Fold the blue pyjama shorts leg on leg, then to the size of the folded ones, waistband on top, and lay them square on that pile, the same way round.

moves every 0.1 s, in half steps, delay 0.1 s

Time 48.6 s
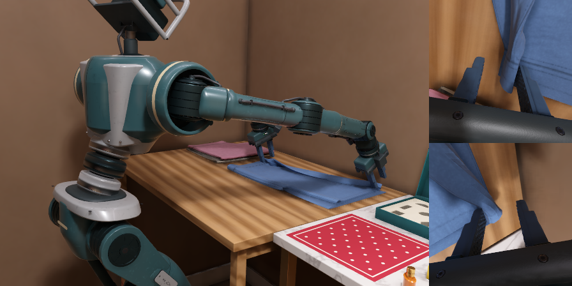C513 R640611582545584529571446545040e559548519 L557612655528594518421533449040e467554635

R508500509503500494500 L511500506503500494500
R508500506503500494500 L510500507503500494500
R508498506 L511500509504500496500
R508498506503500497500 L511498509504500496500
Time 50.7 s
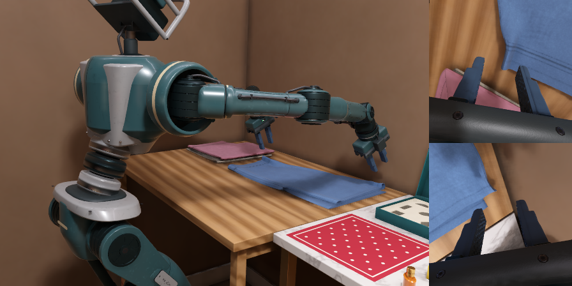C513 R638596580547584528576445535040e562538509 L553598652531593520429537440040e461549643

R478474485505520511500 L464476474492478497500
R478474485505520511500 L464474474492480497500
R478474485505520511500 L465474472492480497500
R476474484505520511500 L465474472492478497500
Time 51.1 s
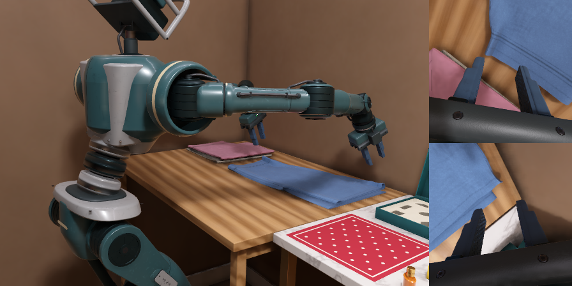C513 R632590576543587525586452519040e563534503 L544592646531593520442535427040e453549649

R478472485505520511500 L464476474492478497500
R478474485505520511500 L464476474492480497500
R478474485507520513500 L465476472493480498500
R478474482507520513500 L464476474493478498500
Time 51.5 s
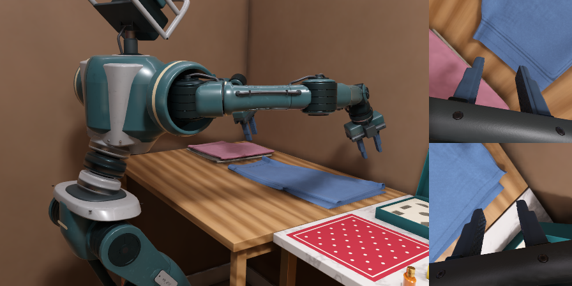C513 R628585573540589523590458505040e563531499 L537587640531593519454532417040e449549652

R478474482505520511500 L464474474492478497500
R478474485505518511500 L464476474492480497500e483494511
R478474485505518511500e496480482 L465476472492480497500
R479474484505520511500 L465474472493478498500
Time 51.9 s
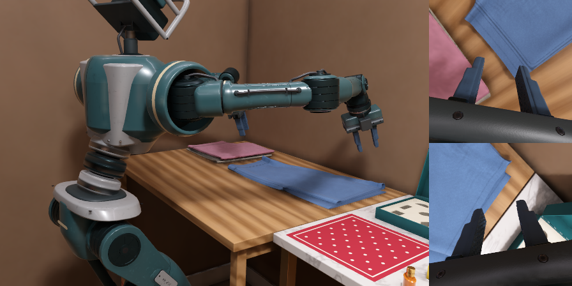C513 R622578569535591522594467487040e562527494 L528581634530594519471528408040e445548654

R478476485504520510500 L465476475493480498500
R486486491501512507500 L479486484496488498500
R497494497 L493496496
hold
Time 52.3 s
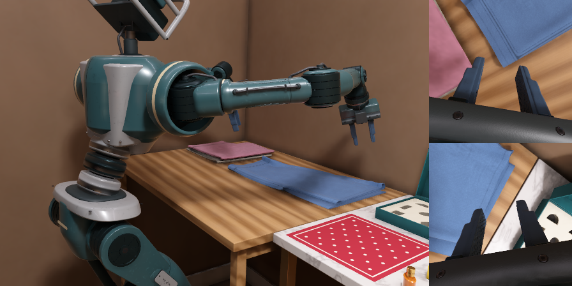C513 R619574567532593520593473476040e562525492 L522577629529594519483525405040e444548655

hold
R495508515504508502530 L515508483499492496530
R489518532508516503500 L528516468496484490500
R488522539508518503500 L534518463495482489500
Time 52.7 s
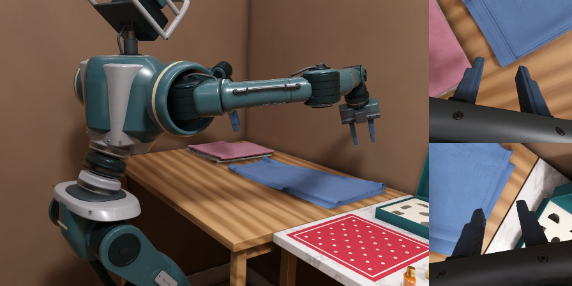C513 R618575569532593520592475471048e562526494 L524578627530593519487524404046e446549653

R489520538507518504500 L532518464497482489500
R488520536507518504500 L532518464497482489500
R488520536508518503500 L534518463496482487500
R488520536508518503500 L534518463496482487500
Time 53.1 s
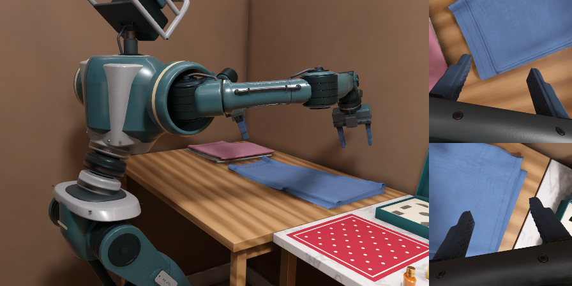C513 R616579576532592521589479459070e562527499 L530581620535591521500522402070e451552650

R486520538508518503500 L532518464497482489500
R488520536506518503500 L532518464497484489500
R489520538506518503500 L532518464496484487500
R488520539508518503500 L532518464495482489500
